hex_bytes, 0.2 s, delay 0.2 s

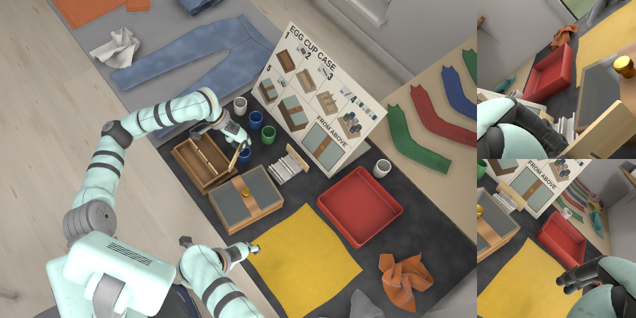R -9 1030 219, 0 100 0, 89 0 46, 81, tips 13 -10 103, 18 89 104, 3 90 105. L -2 1100 567, 8 100 -2, -94 8 34, 0, tips 13 -33 104, 18 -44 105, 3 -45 105. Base. Camera 1228, 0 90 43, 100 0 0

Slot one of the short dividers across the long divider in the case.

8008008008008008000008008008008008008008008008008738C67E480A836987FFF800800800800800800800800800800800800
